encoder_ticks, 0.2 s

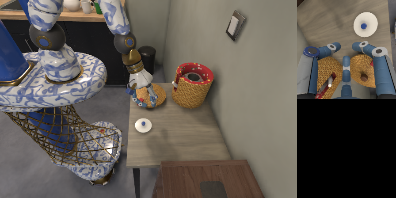R joints -8 20 -26 138 -49 -1 -95, 442 -142 127, 36 -24 -90, -57 71 -41, 28, tips 0 -22 147, 19 11 146, -19 11 146. Torso joints 589. Base. Camera 412 -557 591, 4 68 -73, 100 -2 4
1959,2280,1755,3618,1487,2038,962,28,0,-22,147,19,11,146,-19,11,146,589,0,0,2048

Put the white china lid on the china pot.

1935,2366,1705,3616,1491,2017,967,28,0,-23,147,20,11,146,-19,11,146,589,0,0,2048
